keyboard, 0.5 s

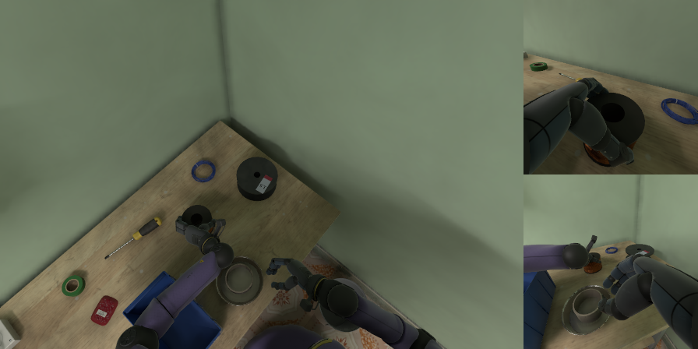R 61 882 131, -69 71 -15, -21 0 98, 18, tips 17 23 106, 26 57 106, 7 57 106. L -182 990 328, 2 71 70, 100 0 -2, 83, tips 16 9 103, 26 -101 100, 7 -101 100. Camera 1049, 3 89 46, 100 -3 0

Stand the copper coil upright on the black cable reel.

R> w1 L> d1 r18 e2 x3
